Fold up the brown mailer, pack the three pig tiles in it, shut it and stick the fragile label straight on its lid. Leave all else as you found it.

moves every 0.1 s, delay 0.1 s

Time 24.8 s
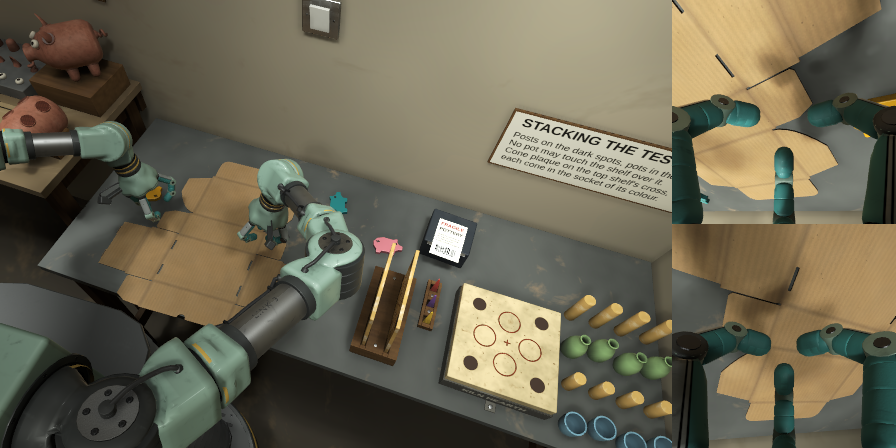C557 R464737394473596500414476544022t500480632i516510632m484510632e505657332 L397744418519598494406520527044t500530633i526485633m474485633e332660383

R471518498491517509500t500501500i496498500m504498500 L502527499
R471518498492517509500t500503500 L501519499
R470518499492517509500t500501498i495497497m505497497 L500510499
R470518499492516509500t500502500i499499500m501499500
R468519498492515508500t500503498i495497497m505497497 Lt500501501
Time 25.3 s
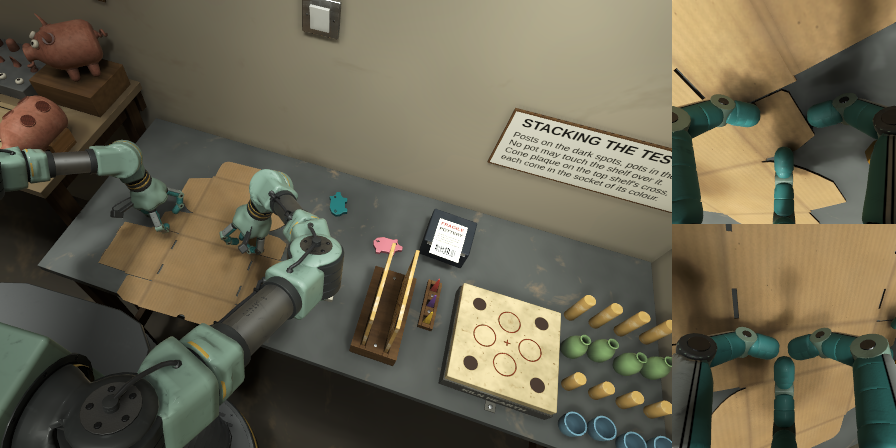C557 R448746394457590495435473571006t500488632i509506631m491506631e495667335 L398757418519598495406520527043t500529632i526485633m474485633e338669380

R467519497493512506500t500501501i501501501m499501501
R469519495496508504500t500500501
R473517495e482512505 Lt500502502
R482515496
R490513498i501500501m499500501
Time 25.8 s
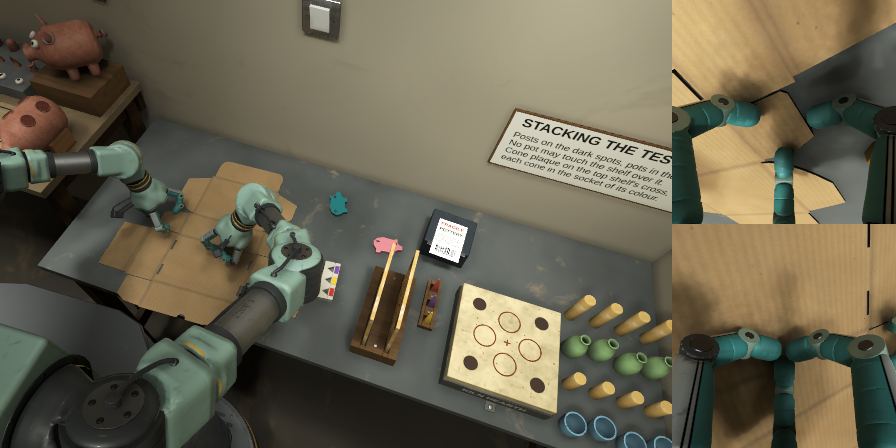C557 R434755392450586495448475582006t500489633i509506632m491506632e488674336 L398757418519598495406519527043t500529631i526485633m474485633e338669380

R496509499 Lt500502503
R498507498
Lt500502502
hold
Rt500499502m498500502
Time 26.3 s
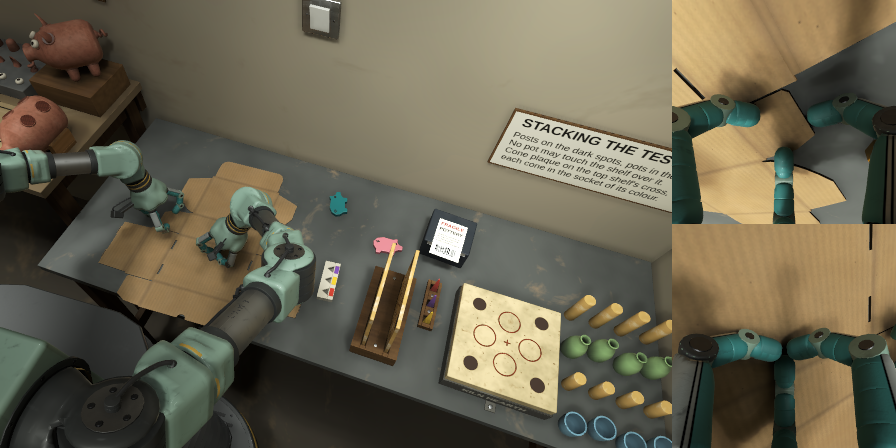C557 R433757392451587495449475582006t500489631i510506633m491506632e487674337 L398757418519598495406519527044t500530633i526485633m474485633e338669380

R498507498 L500501498
R498509498 L503500496499500498500
R498512498m497500502 L507499495t500503502
Rt500499503 L508499494499500497500
Rt500498503 L507500496t500501501
Rm496500503 L505501497499500498500
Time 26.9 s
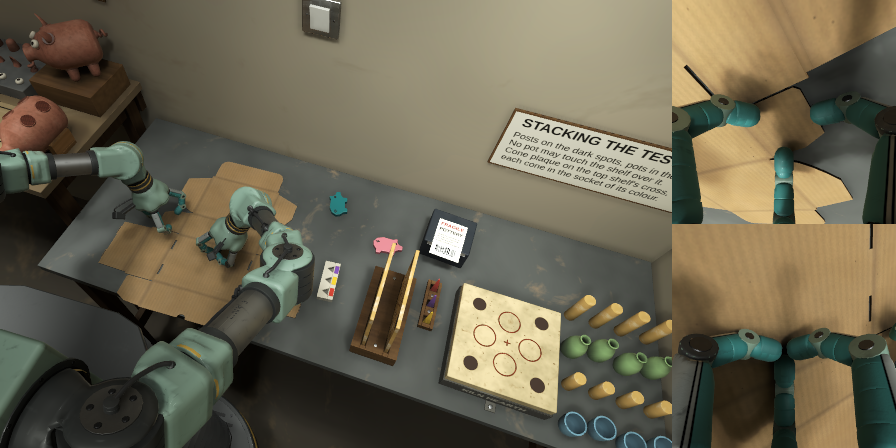C557 R433757392451587495449475582006t500489631i510506633m491506632e486674337 L400756417521598495406521527046t500533634i526485633m474485633e338669380

L505501497498500498500t500498500
Rt500498504 L505499497498500496500
Rm495501503 L505497497498500495500t500496500
L504495497498500494500t500495499
Rm495501504 L505494497497500493500t500494498
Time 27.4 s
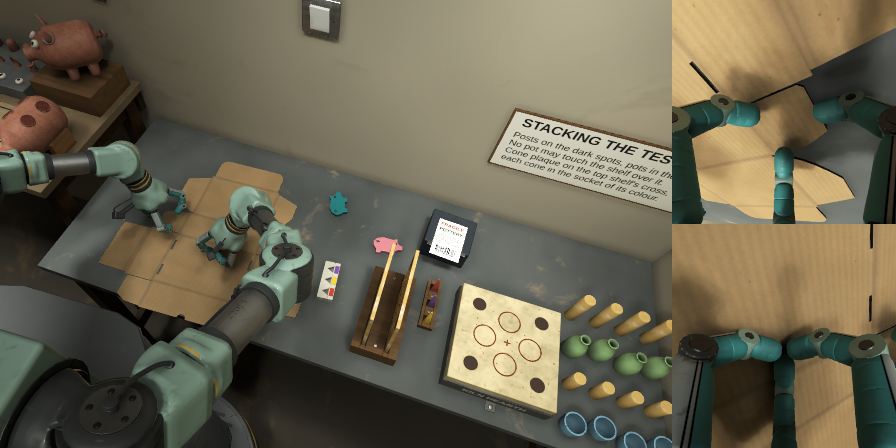C557 R433757392451587495449476582006t500489631i510506633m491505632e486674337 L400756417524597494407525527047t500535635i526485633m474485633e338670379

Rt500497505m494501504 L505492497497500493500t500492497
L505490497497500493500t500491497
L506488497498500493500t500490496
L507488496498500494500t500489496
Rm493501504 L509489496498500495500t500488495
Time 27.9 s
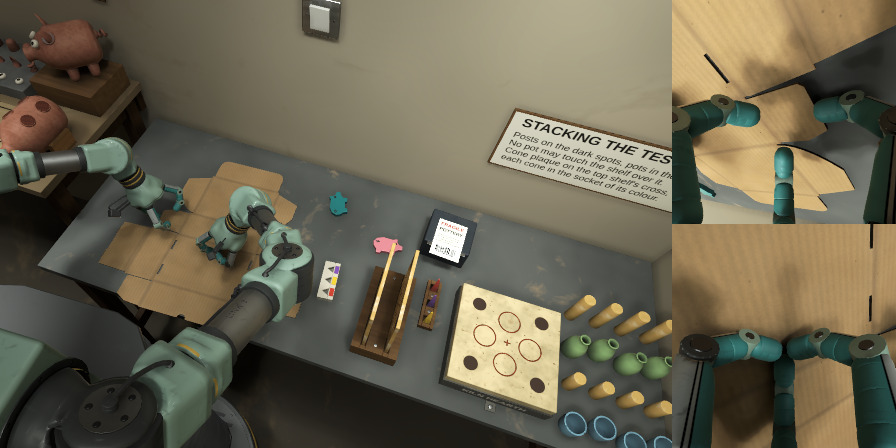C557 R433757392451587495448476582005t500489632i510506633m491505632e486674337 L400752417533594491410535526047t500535634i526485633m474485633e332670379

L510489496t500488495
Rm493502505 L511489495498500497500
Rt500496506m492502505 L510490495t500489497
L502492498499500499500
L493498501500501502500e497494502
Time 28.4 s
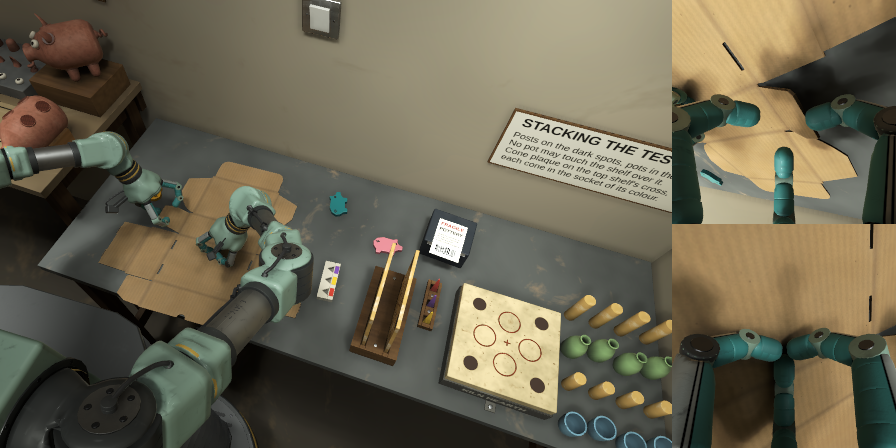C557 R433757392451587495448476582005t500489632i510506633m491505632e486674337 L401747417536593490411537525041t500526629i526485633m474485633e331668380

Rt500495506 L488513503501501505500t500497501
Rm491502505 L487526504502500506500t500502502
Rt500494506 L491526502t500507503
L496517501501500502500t500507503
Rm490502505 L500507500t500505502
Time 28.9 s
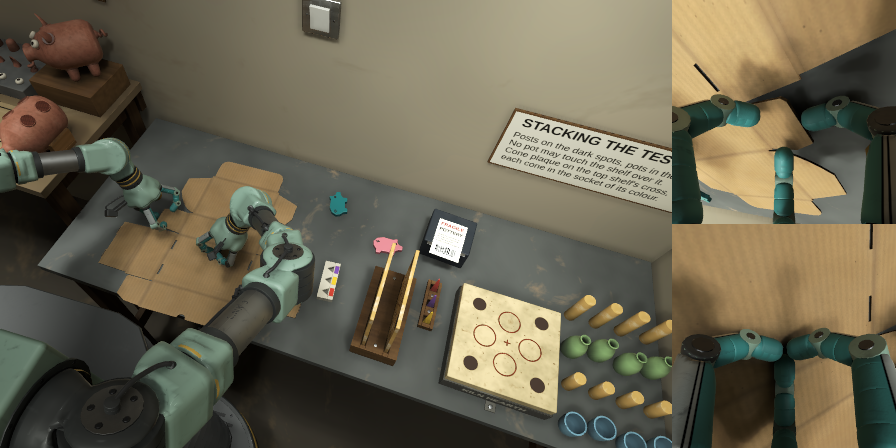C557 R433757392451587495448475582005t500490632i510506633m491506632e486674337 L397755417530595491409531526041t500526632i526485633m474485633e332670379

Rt500493506 L503502500
L504501499t500502500
L507500498
L509500497
Rt500493507m489502506 L511499496
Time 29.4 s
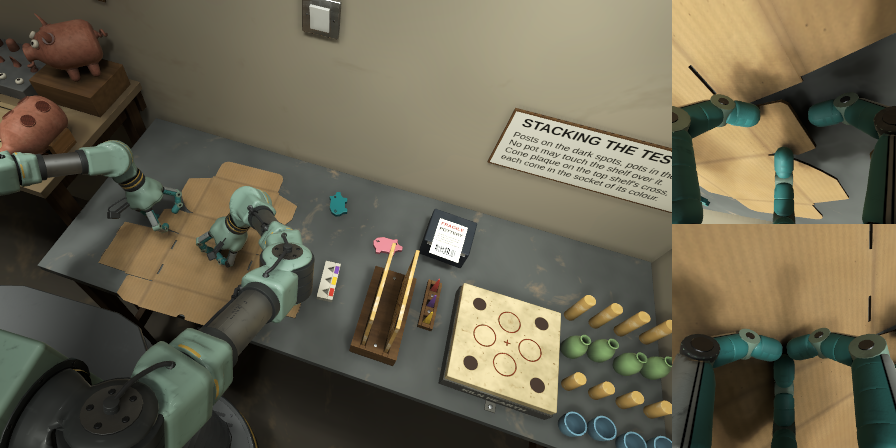C557 R433757392451587495448475582006t500489632i510506633m491505632e486674337 L399756417529595492408530526044t500531633i526485633m474485633e335671379

L510497497499500498500
Rt500492507 L508494498498500496500
Rm489503506 L505489499498500494500
Rm488503506 L504486499498500494500
L505482498498500494500t500499500
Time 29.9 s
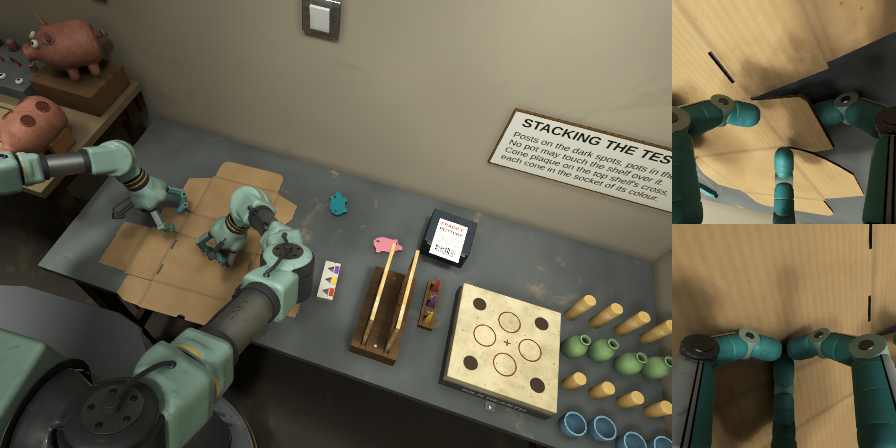C557 R433757392451587495448475582006t500489632i510506633m491505632e486674337 L403753416534594490410535526044t500531633i526485633m474485633e335671379

L508481497498500495500
Rt500492507 L511480496499500496500
L516481495499500496500
Rm488504506 L521483494499500496500
L524487493498500496500t500498499
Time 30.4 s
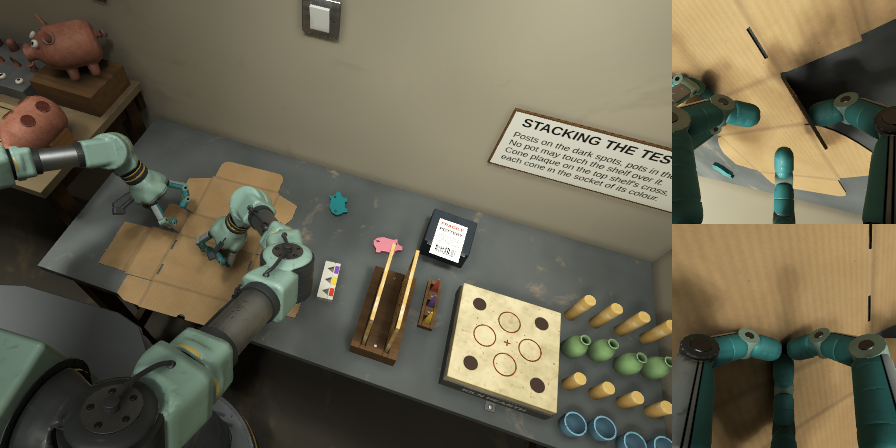C557 R433757392451587495448475582006t500489632i510506633m491505632e486674337 L408745415541591489413542525044t500531633i526485633m474485633e332668380

Rm487504506 L526492492498500495500e514499501
Rt500491508 L525498492498500494500
L524503492498500494500
L522508493498500494500
Rm488504507 L518511494498500494500t500499499
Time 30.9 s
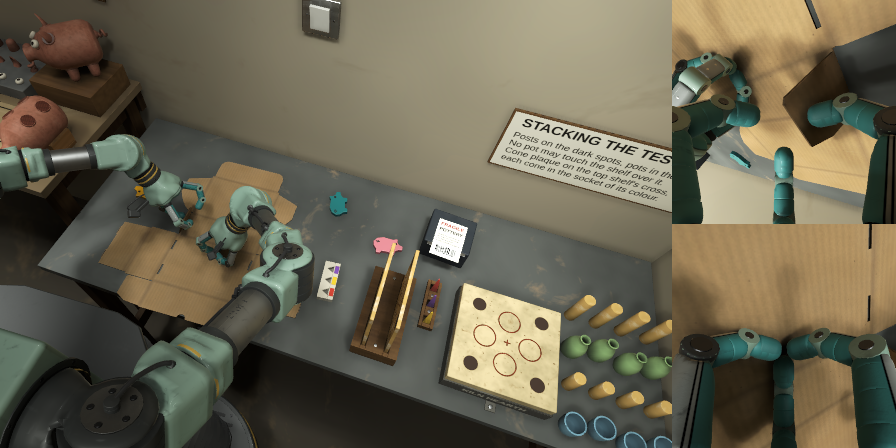C557 R433756392451587495448475582007t500489632i510506633m490506632e486674337 L420743411548587486417550524044t500530633i526485633m474485633e337669380

Rm488504507 L515513495498500494500
L512514496
L510515497499500497500
L507513498t500500501
L504511499t500501501
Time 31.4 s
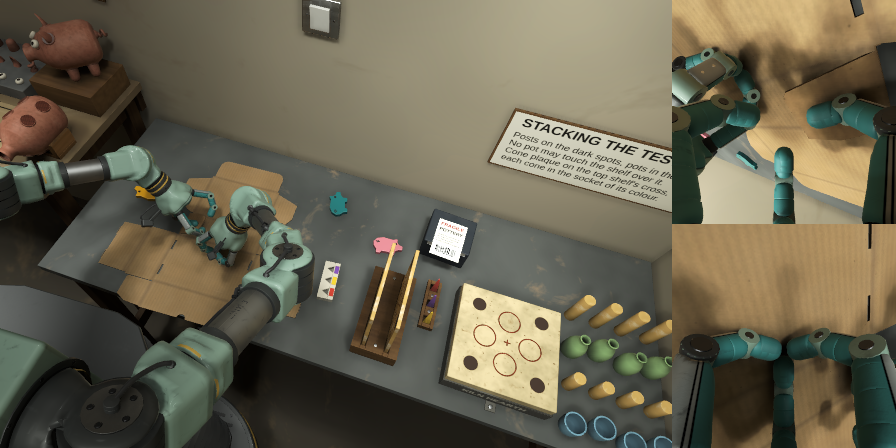C557 R433756392451587495448475582007t500489632i510506633m490506632e486674337 L427750409554583484421556523043t500529632i526485633m474485633e344676376

L502507499
hold
L500504499
Lt500502501
hold
Rt500490508 Lt500503502
hold
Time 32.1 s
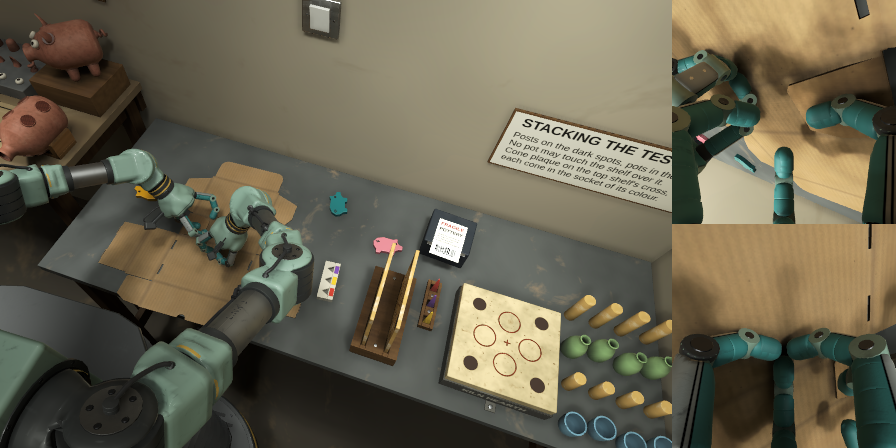C557 R433756392451587495448475582007t500489632i510506633m490506632e486674337 L427751409553583485420556523043t500529632i526485633m474485633e345677376

Rm488504508 L500501499500500500500
L499487499501500502500t500503502
L496471499502500506500t500503502
L491457497504501509500t500502501
L486455492505503511500t500500499e484457519
Rm488505508 L483465488508508510500t500499499e484464514
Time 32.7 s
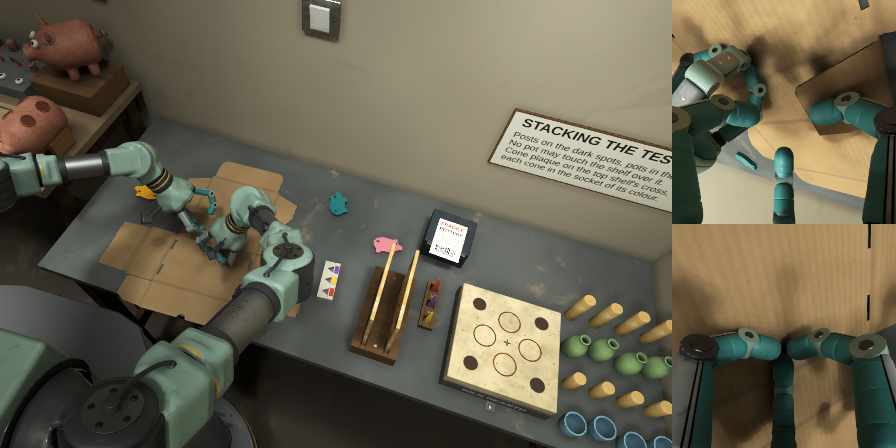C557 R433756393451587496449475582007t500488633i510506633m490505633e486674337 L425740408546588488416548525045t500532634i526485633m474485633e340666381

L482479485509513507500t500498499e486475509
L481491483510516505500e483487503
L479496481511517505500
L478499478512517505500
L478499478512517505500
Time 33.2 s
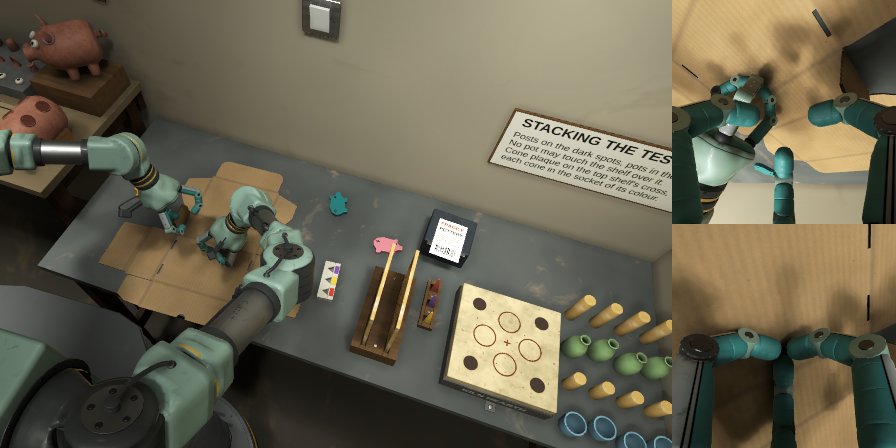C557 R433756393451587496449475582007t500488633i510506633m490505633e486674337 L417733402535593493418534546044t500530633i526485633m474485633e333658383

Rm488506508 L481501477511517504500
L484502474511516504500
L486507465512511504500
L490510455513506504500
L495514447513502503500
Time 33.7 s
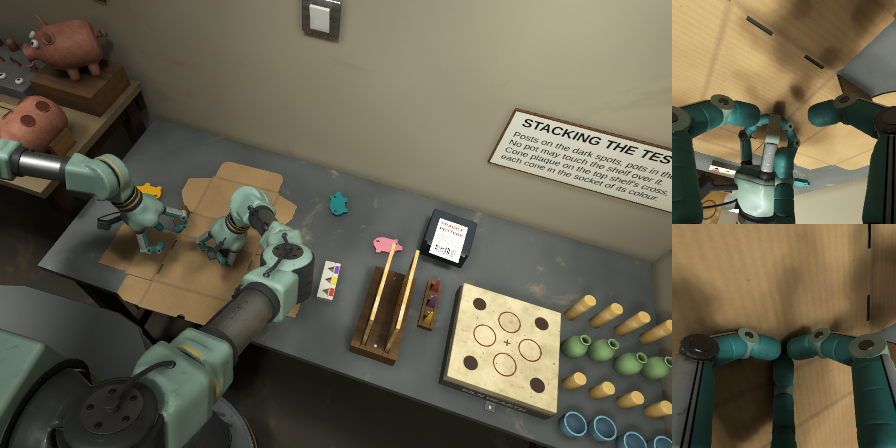C557 R433756393451587496449475582007t500488633i510506633m490505633e486674337 L409734388527596506431515571044t500530633i526485633m474485633e326657383

L501516443513499502500
L505517441514498501500
L506518442514498500500
L505521447514498499500
Rm487507508 L504525456514498498500
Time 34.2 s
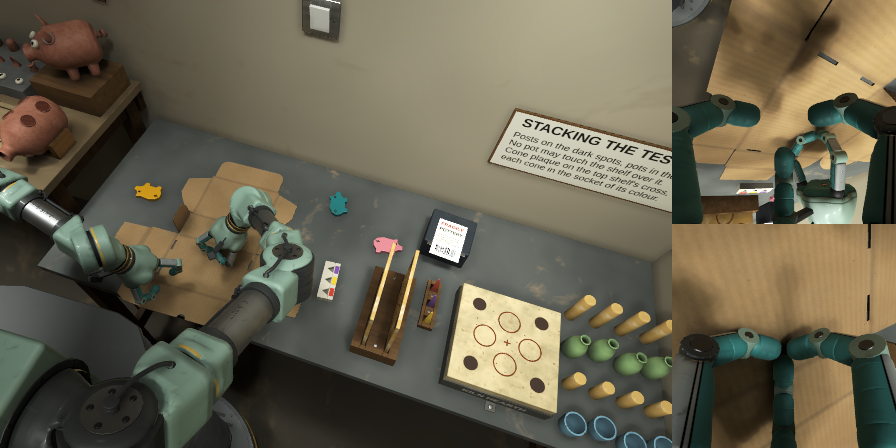C557 R433756393451587496449475582007t500488633i510506633m490505633e486674337 L410742362524593527431497572044t500530633i526485633m474485633e339672378

Rm487507507 L502528471514498496500
L500527486512499495500
L498519496508499496500
hold
hold
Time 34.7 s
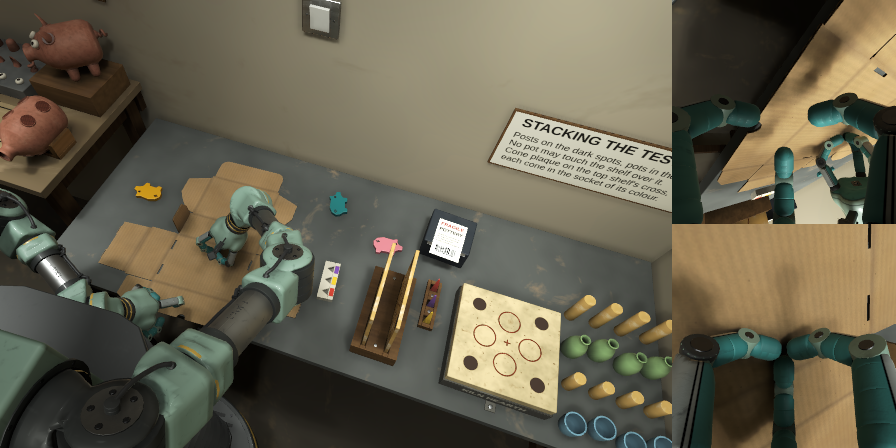C557 R433756392451587496449475582007t500489633i510506633m490506633e486674337 L411753352527586543429488569044t500530633i526485633m474485633e343686370

hold
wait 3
L499501502
hold
hold
Rm488506508
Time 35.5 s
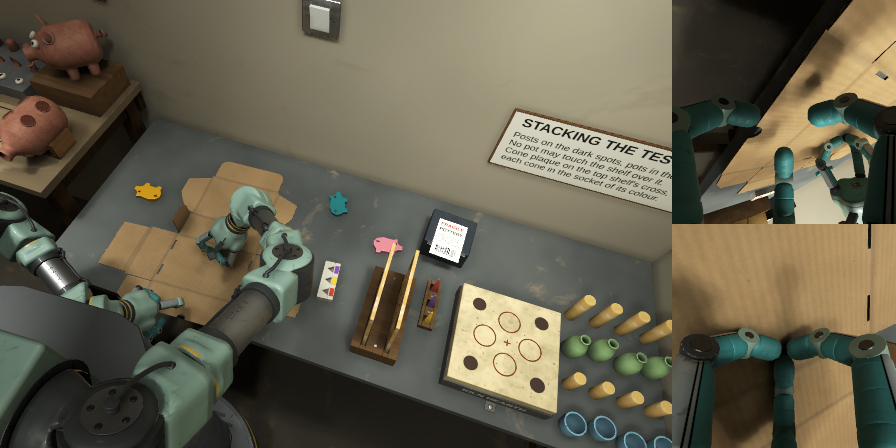C557 R433756392451587495449475582007t500489633i510506633m490506633e486674337 L411753353527586544428487569044t500530633i526485633m474485633e342686370

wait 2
L501506503501500500500
L502512505503500499500
L503515508
L503511510502500499500
L502505510
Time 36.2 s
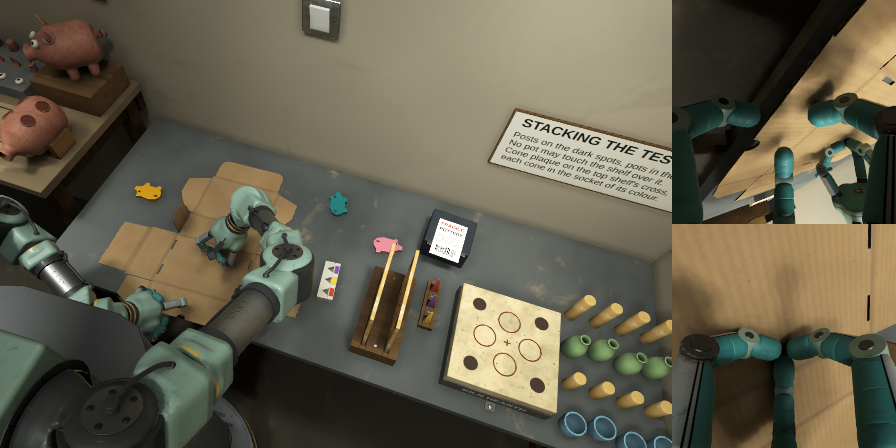C557 R433756392451587496449475582007t500489633i510506633m490506633e486674337 L412758355528584547428486568044t500530633i526485633m474485633e343688369

L502500508
Rt500490507 L501496505500500501500
L501493504499500502500t500501501
L501489504499499504500
Rm488506508 L501487505499499504500
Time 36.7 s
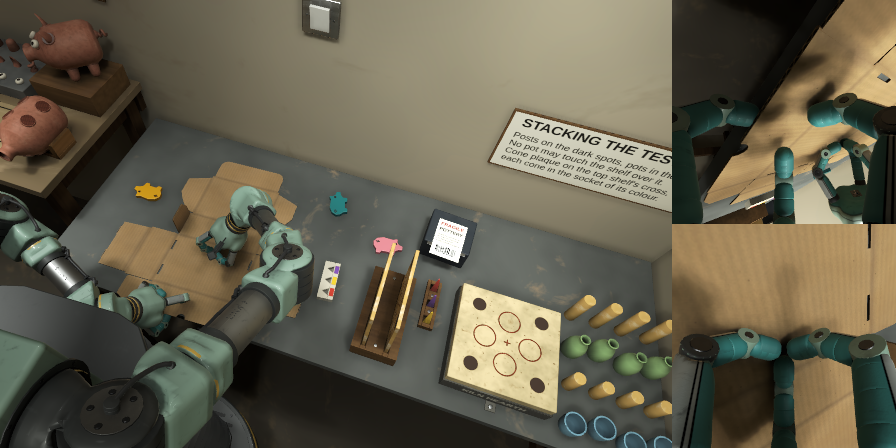C557 R433756393451587496449475582007t500488633i510506633m490506633e486674337 L413757358526584547429485568044t500530633i527485633m474485633e343687370

L502484505499499504500
L502482506499499504500
L503479508i495502498
L503478510501500500500i494503497
L503477513503500497500i493503497e498485510
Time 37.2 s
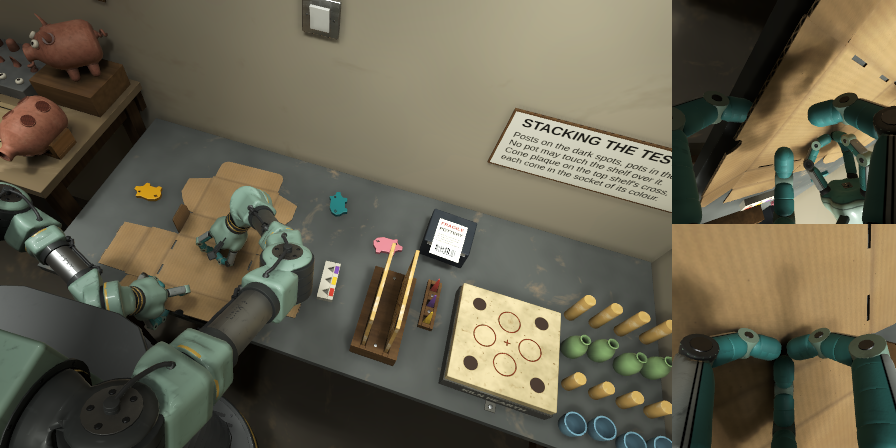C557 R433756393451587496449475582007t500488633i510506633m490506633e486674337 L413750360521586546429481567047t500530633i531483635m474485633e346683372

L504476517505501494500i492504496
L505478521505502491500i491504496
L506481523505502488500i491504496
L506486525505503487500i491504496
L506490526504503486500
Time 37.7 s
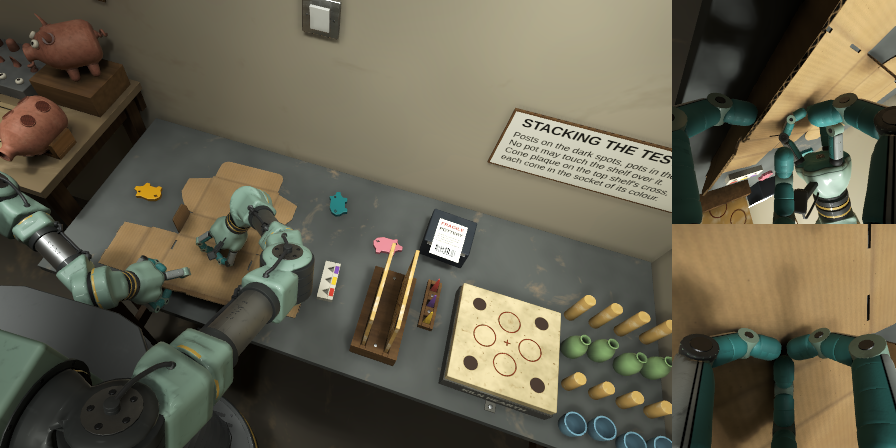C557 R433756393451587496449475582007t500488633i510506633m490506633e486674337 L416740369534579552428486568045t500530633i528485632m474485633e340676376

L505495527504503486500i492503497
L505499526503503486500
L505503523502503489500
L505506521499503491500e488491503
Rt500491506 L505509519495503495500
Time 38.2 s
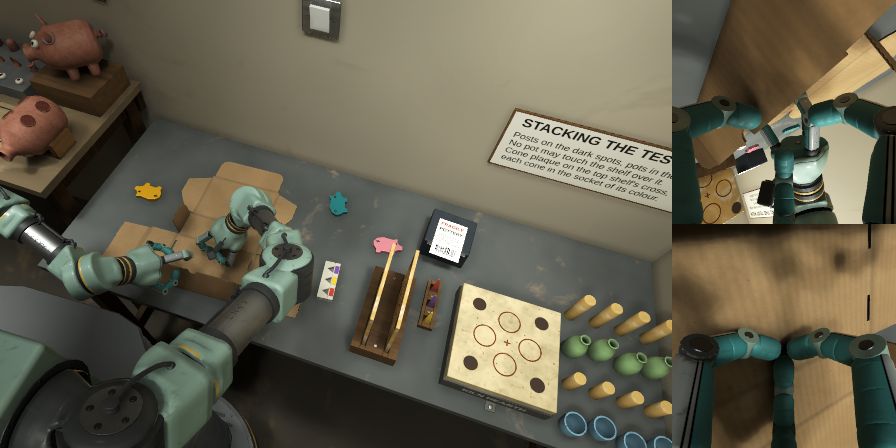C557 R433756393451587496449475582007t500488633i510506633m490506633e486674337 L418739378549570553429496571043t500530633i524485631m474485633e332674377

L505511518491503499500i496502500
L505511516490503501500i497502500
L504510513490503502500i498502501
L503508510492502502500i499501501
L502506509495501502500
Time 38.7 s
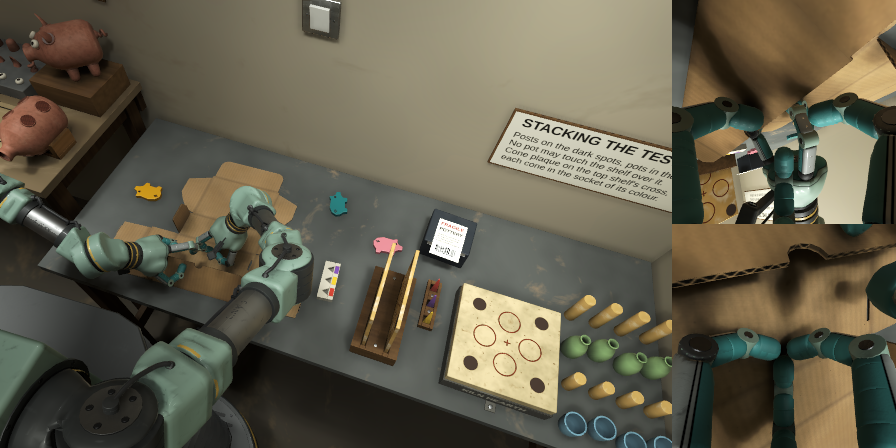C557 R433756393451587496449475582007t500488632i510506633m490506632e486674337 L420744383552575540433507574042t500530633i523486630m474485633e331668380

Li501501503
hold
L502503506500500500500i502501504
Rt500492506 Li503501505
Li504501505
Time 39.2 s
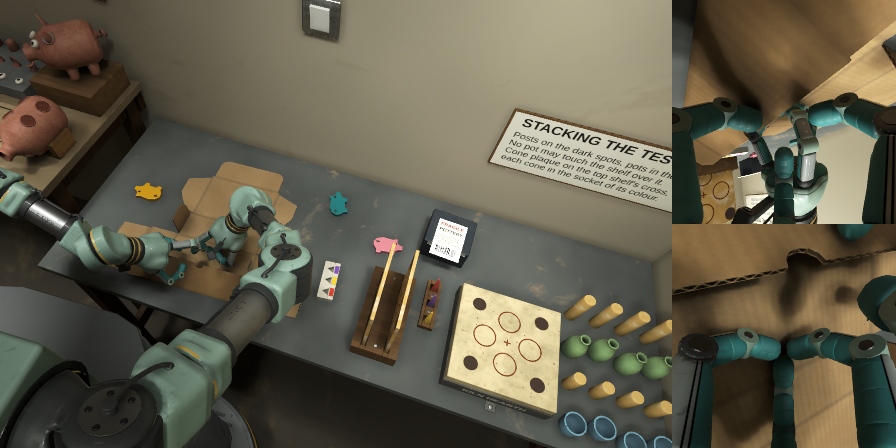C557 R433756393451587496449475582007t500488632i510506633m490506632e486674337 L420745384551578536433510574042t500530633i523486630m474485633e332664381

Li504500506
L501502504501499501500i504500506
L499496497500499507500i505500506
L497489488498498514500
L494485478495498518500i506499505
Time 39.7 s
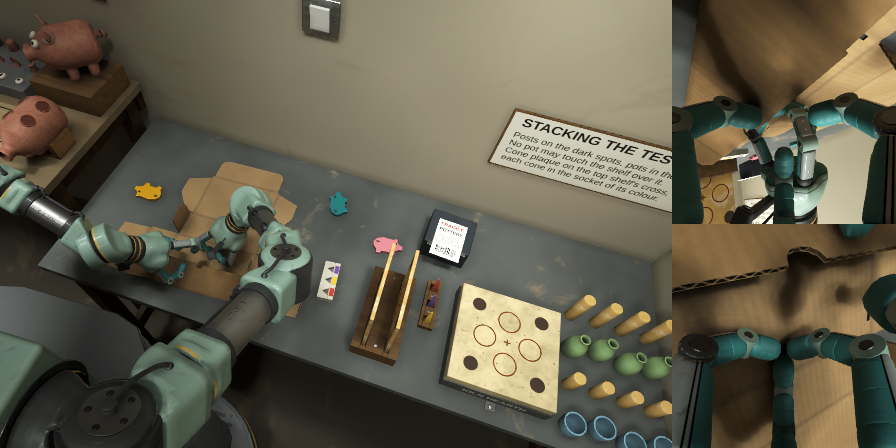C557 R433756393451587496449475582007t500488632i510506633m490506632e486674337 L420744384547580536432507573043t500530633i524486633m474485633e333663382

L491484471493498519500e537466509
Rt500493506m489507509 L485482470492498519500
L480479472492499518500i501500500
L477482478489500511500i499500499
L477487484485501501500i497500497
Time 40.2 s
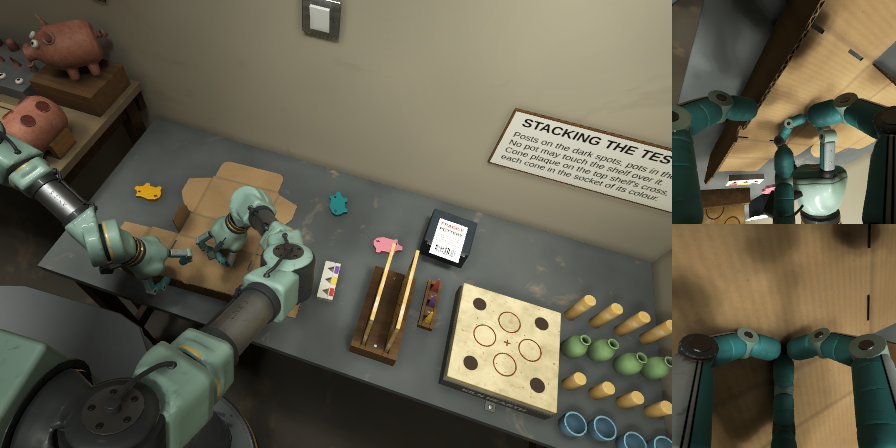C557 R433756393450587496449475582007t500488632i510506633m490506633e486674337 L413735370521594525430497572046t500530633i530485636m474485633e348645386

L476492489482501494500i497500497
L476494492482502491500
L476494493482502490500
Rm488507508 L476495493482502489500i499500499
L477495492482502489500
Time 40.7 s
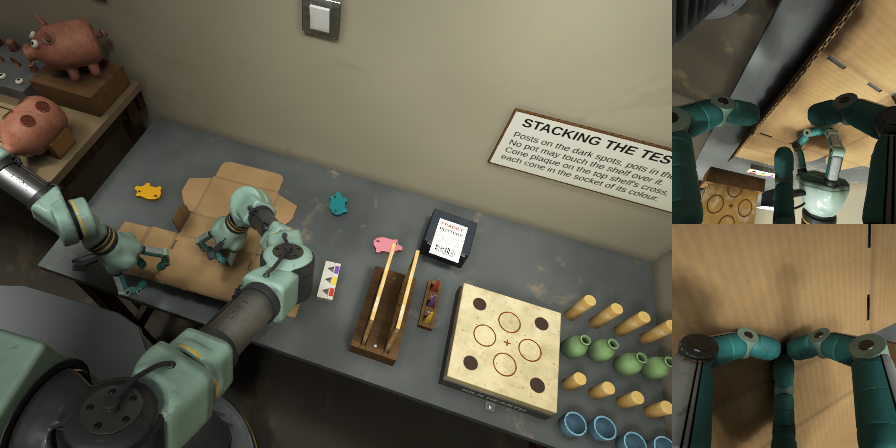C557 R433756393451587496449475582007t500488632i510506633m490506633e486674337 L403732364534594498434526570044t500530633i526485633m474485633e324644385

L477495492482502489500
Rt500494506 L477495493482502490500
L477496494482502490500e461501487
L480498495482501489500e461514483
L482502495483501489500
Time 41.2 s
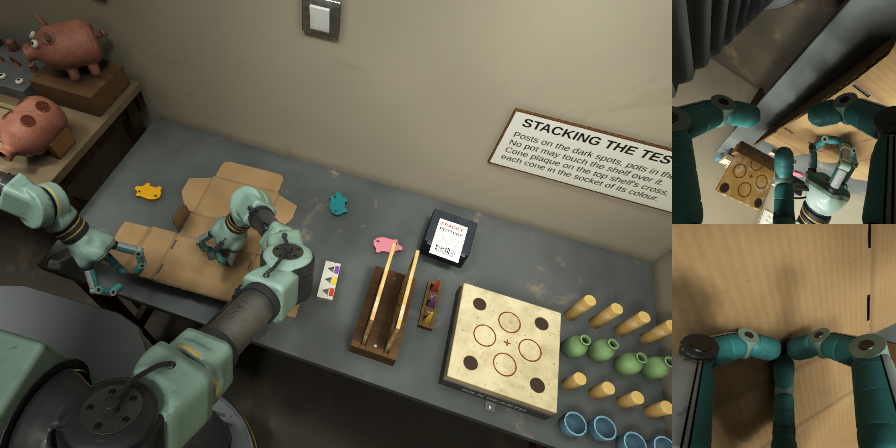C557 R433756393451587496449475582007t500488633i510506633m490506633e486674337 L393730360549582472442555560044t500530633i526485633m474485633e305644379

L486515496487501492500
L490528498492502495500
L495534500
L498531502
L500519501
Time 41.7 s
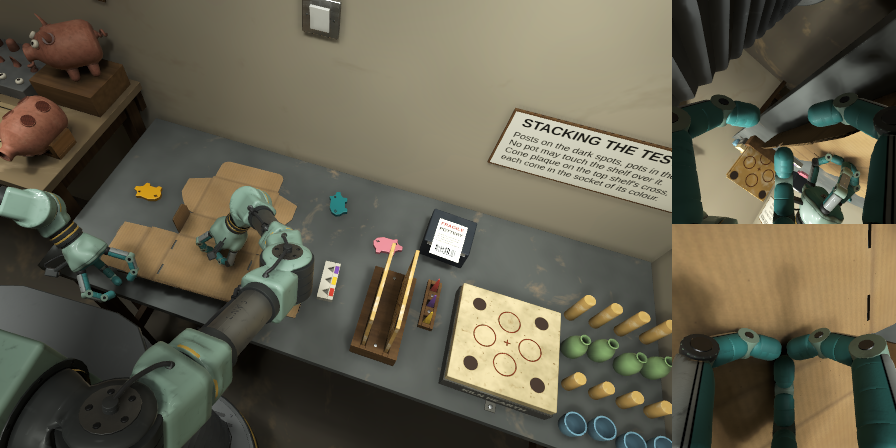C557 R433756393451587496449475582007t500488633i510506633m490506633e486674337 L389741359555574462448567554044t500530633i526485633m474485633e299658373

Rt500493505 L501509501500500500500
hold
hold
Rt500494505 L500499500
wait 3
L501499500
hold
hold
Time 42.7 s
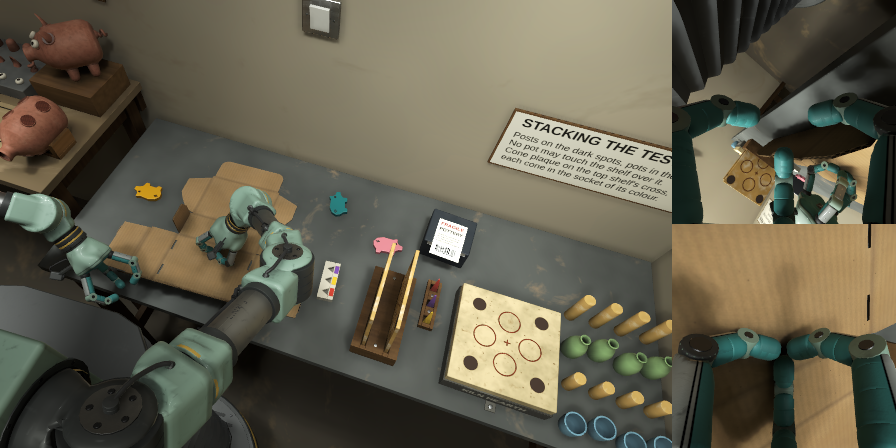C557 R433756393451587496449475582007t500488632i510506633m490506633e486674337 L389743359555574462448567554044t500530633i526485633m474485633e300659373

hold
L503497508
L506495516501500499500
L507494522e508497505
L506495522
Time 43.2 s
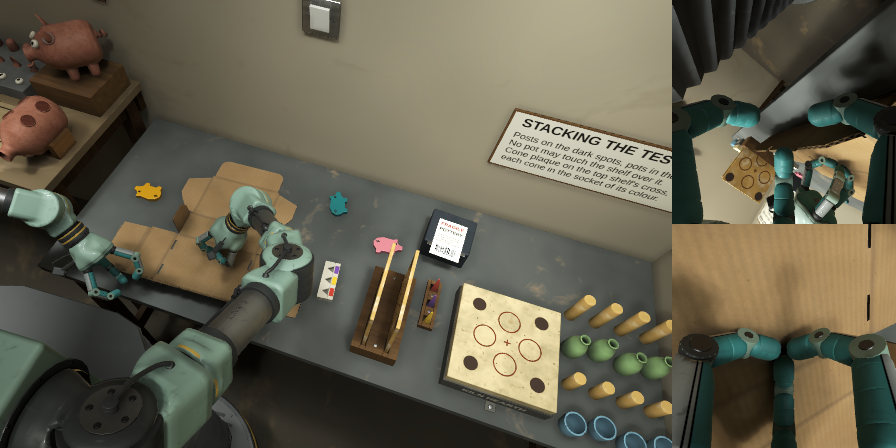C557 R433756393451587496449475582007t500488632i510506633m490506633e486674337 L390742364556574462449567554044t500530633i526485633m474485633e301659374

Rt500495505 L508494522
L512494520
L516494517499500501500
L519495514t500500499
L522495508498500501500
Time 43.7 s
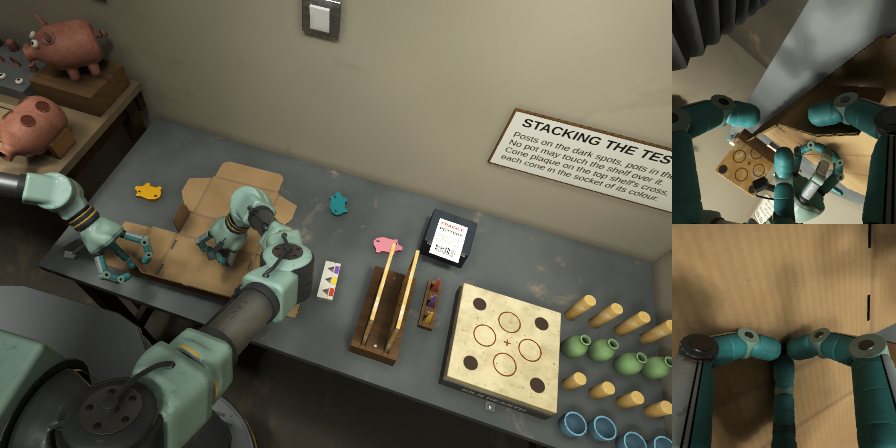C557 R433756393451587496449475582007t500488632i510506633m490506633e486674337 L395740372555574461448567553044t500531633i526485633m474485633e307658377

L524495503497500501500
L523496497496500501500t500498499
L522497492496500501500
L520499486496500501500e519501505
L517501482496500501500t500498500
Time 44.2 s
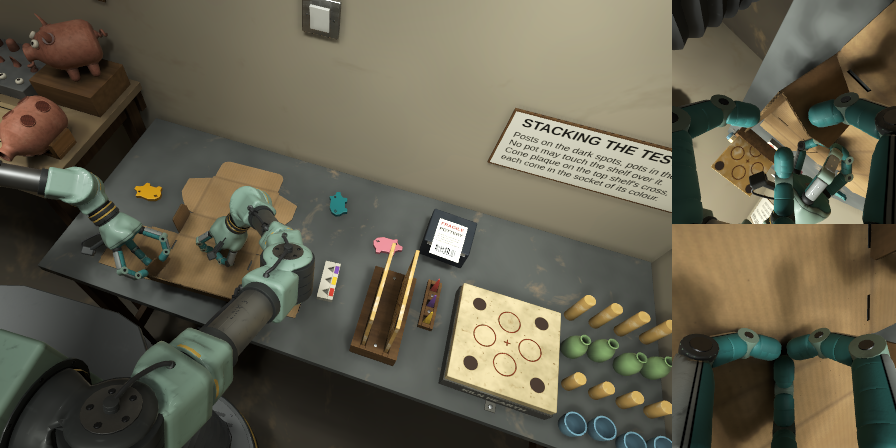C557 R433756393451587496449475582007t500488632i510506633m490506633e486674337 L406738371554572457447569550044t500530632i526485633m474485633e316659380

L514504479496500501500
L510506478497500501500
L507509479499500502500
L505510481501500503500
L503510484503500503500t500501501
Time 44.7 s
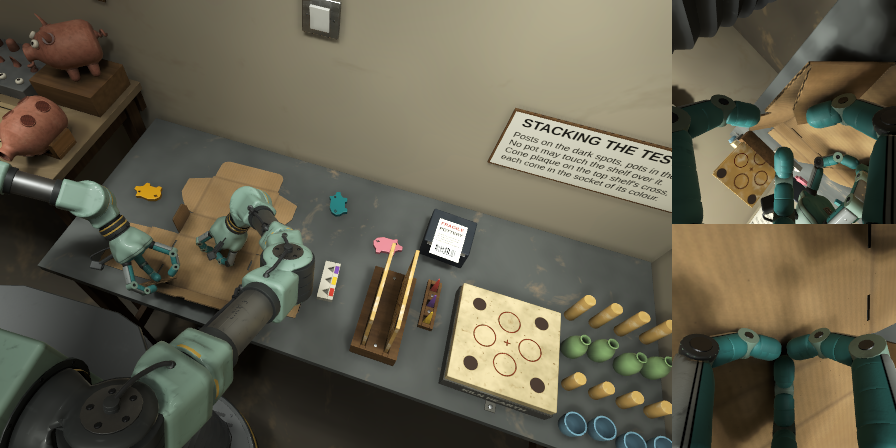C557 R433756393451587496449475582007t500488632i510506633m490506633e486674337 L410741363553572455445569547043t500529632i526485633m474485633e320661380

L502509487503500503500
Rm487507508
hold
Lt500501501
L500500500
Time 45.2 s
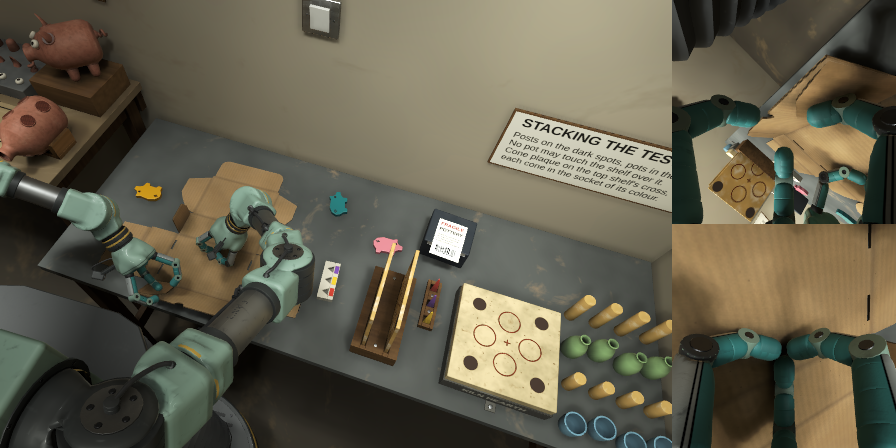C557 R433756393451587496449475582007t500489632i510506633m490506633e486674337 L411744358550575457443566549043t500529633i526485633m474485633e324660381

hold
Rm487506508 L500498501t500502501
L499488509
L498476518500500501500e496481505
L492470524502498503500t500501500e494469507
L485472525503495506500
L477481527505491509500t500499500
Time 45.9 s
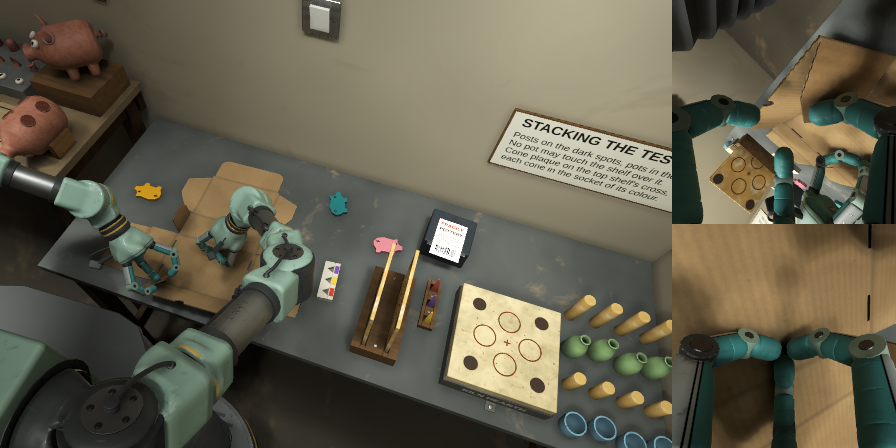C557 R433756393451587496449475582007t500489632i510506633m490506633e486674337 L409736365549577459441564549045t500531633i526485633m474485633e321650383

L472492529507489512500
L469499529508488513500e490474501
L468501530508487514500t500500499e488482499
L468501530507487514500e485491497
L469501530508487514500e487493497
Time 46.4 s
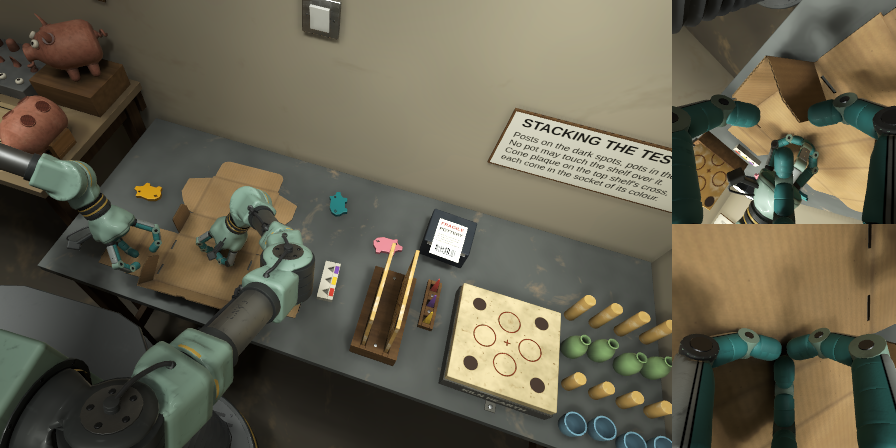C557 R433756393451587496449475582007t500489632i510506633m490506633e486674337 L395733378539589476422546542044t500530633i526485633m474485633e316639384

L469502530508487514500e491493498
L470504529508487514500e493498498
L469510528507489512500e491504497
L469518527505492509500e492507497
Rm487505509 L467529525503495506500e492516496
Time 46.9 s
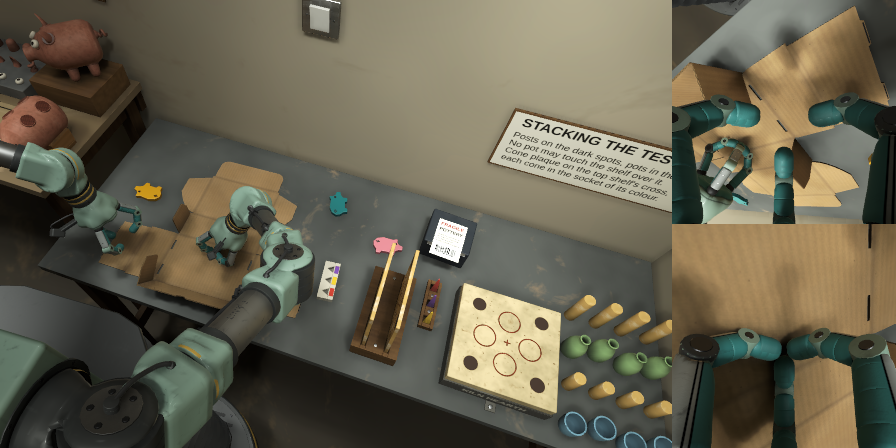C557 R433756393451587496449475582007t500489632i510506633m490506632e486674337 L380736391523597492408524530044t500531632i526485633m474485633e311639382

L469537522e493524495
L477540515e496528495
L487538509e503526497
L496530503
L501522501
